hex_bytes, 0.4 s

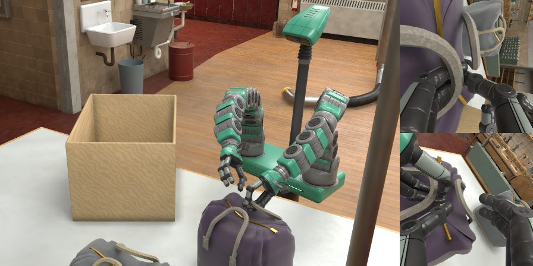R 140 809 1389, 7 42 -90, -72 -61 -34, 36, tips 0 -27 146, 12 26 147, -12 26 147. L 180 862 1350, -74 47 -48, -47 -87 -13, 0, tips 0 -3 139, 12 -6 144, -12 -4 144. Camera 1152, 1 41 91, 100 -3 0

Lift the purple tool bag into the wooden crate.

7C57C88BD7DE86A68CB558008008008008008008008008008397F781B8138107F1FFF80087B83880076483D800768839
